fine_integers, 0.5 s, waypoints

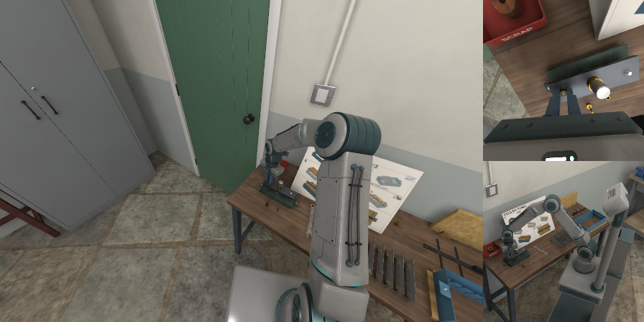R 573 131 70, 0 0 -100, -62 -78 0, 12. Base. Camera 6 166 710, 72 14 -67, 19 -98 0
57301,13131,7030,29667,-10324,-81,1245,0,0,0

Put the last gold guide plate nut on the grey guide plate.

57321,13149,7009,19547,-24573,-169,816,0,2,-1
